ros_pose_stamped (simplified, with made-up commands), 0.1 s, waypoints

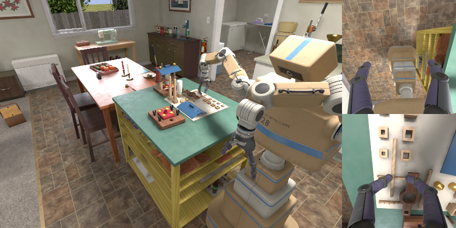R -105 -748 70, 1 1 -100, 100 5 1, 29, tips 0 -23 146, 0 23 147. L 408 41 216, 0 0 -100, 0 -100 0, 126, tips 0 75 146, 0 -74 147. Base. Camera 892 342 768, -44 -72 -53, -85 53 -2
right_pose: {position: {x: -0.1048, y: -0.7483, z: 0.0697}, orientation: {x: -0.690, y: -0.724, z: -0.005, w: 0.001}}
right_gripper: {position: 0.0291}
right_thumb: {thumb_x: 0.0000, thumb_y: -0.0232, thumb_z: 0.1462}
right_index: {index_x: 0.0000, index_y: 0.0225, index_z: 0.1466}
left_pose: {position: {x: 0.4076, y: 0.0414, z: 0.2161}, orientation: {x: -1.000, y: 0.000, z: 0.001, w: 0.001}}
left_gripper: {position: 0.1261}
left_thumb: {thumb_x: 0.0000, thumb_y: 0.0746, thumb_z: 0.1460}
left_index: {index_x: 0.0000, index_y: -0.0740, index_z: 0.1466}
base: {forward: 0.0000, left: 0.0000, turn_left: 0.000}

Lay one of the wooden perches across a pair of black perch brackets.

right_pose: {position: {x: -0.1218, y: -0.7533, z: 0.0545}, orientation: {x: -0.707, y: -0.707, z: 0.000, w: -0.001}}
right_gripper: {position: 0.0286}
right_thumb: {thumb_x: 0.0000, thumb_y: -0.0223, thumb_z: 0.1463}
right_index: {index_x: 0.0000, index_y: 0.0223, index_z: 0.1467}
left_pose: {position: {x: 0.4085, y: 0.0409, z: 0.2158}, orientation: {x: -1.000, y: 0.000, z: 0.000, w: 0.001}}
base: {forward: -0.0008, left: -0.0005, turn_left: 0.000}
